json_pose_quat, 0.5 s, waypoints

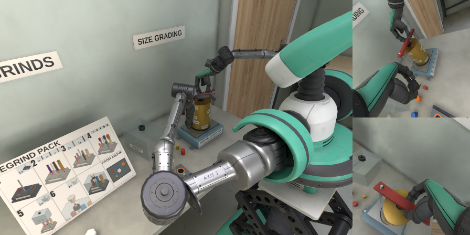R 516 -15 259, -6 15 -99, 99 10 -5, 22, tips 15 19 124, 24 57 125, 6 56 125, -10 43 56, -22 42 51. L 388 187 243, 1 1 -100, -72 70 -1, 28, tips 15 -26 124, 24 -68 125, 6 -70 125, -10 -43 56, -22 -42 51. Base. Camera -101 621 712, 66 -50 -56, -63 -78 -5
{"right": {"position": [0.516, -0.015, 0.259], "rotation": [0.075, -0.669, -0.739, -0.036], "gripper": 0.022, "thumb": [0.015, 0.019, 0.124], "index": [0.024, 0.057, 0.125], "middle": [0.006, 0.056, 0.125], "ring": [-0.010, 0.043, 0.056], "little": [-0.022, 0.042, 0.051]}, "left": {"position": [0.388, 0.187, 0.243], "rotation": [0.007, -0.390, 0.921, 0.000], "gripper": 0.028, "thumb": [0.015, -0.026, 0.124], "index": [0.024, -0.068, 0.125], "middle": [0.006, -0.070, 0.125], "ring": [-0.010, -0.043, 0.056], "little": [-0.022, -0.042, 0.051]}, "base": [0.000, 0.000, 0.000]}

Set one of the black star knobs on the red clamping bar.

{"right": {"position": [0.515, -0.016, 0.297], "gripper": 0.038, "thumb": [0.015, 0.011, 0.125], "index": [0.024, 0.071, 0.125], "middle": [0.006, 0.069, 0.125], "ring": [-0.010, 0.042, 0.057], "little": [-0.022, 0.041, 0.052]}, "left": {"gripper": 0.013, "thumb": [0.017, -0.041, 0.121], "index": [0.022, -0.060, 0.123], "middle": [0.006, -0.064, 0.123], "ring": [-0.010, -0.042, 0.056]}}
